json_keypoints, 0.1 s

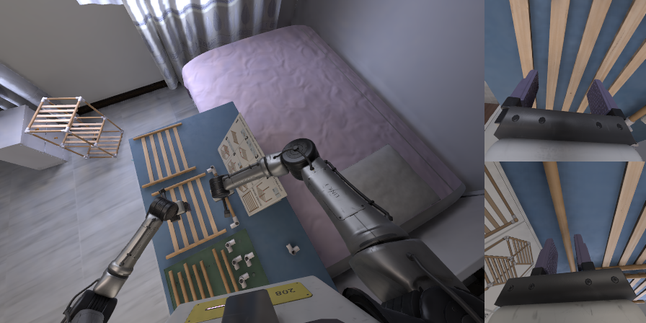R 365 54 69, 0 0 -100, -27 96 0, 31. L 324 281 54, 0 0 -100, 23 -97 0, 84. Base. Camera 215 -10 875, 36 -6 -93, -17 -98 0
{"right": {"points": [365.2, 54.4, 189.2, 371.8, 29.4, 69.3, 358.0, 78.5, 69.1]}, "left": {"points": [323.9, 281.1, 174.3, 336.0, 230.7, 54.2, 312.4, 331.9, 54.4]}, "base": [0.0, 0.0, 0.000]}

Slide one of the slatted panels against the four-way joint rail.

{"right": {"points": [374.0, 57.6, 165.3, 380.2, 34.5, 45.4, 367.8, 80.0, 45.2]}, "left": {"points": [315.6, 279.1, 148.9, 327.8, 228.7, 28.9, 304.2, 329.9, 29.0]}, "base": [-0.1, 0.1, 0.000]}
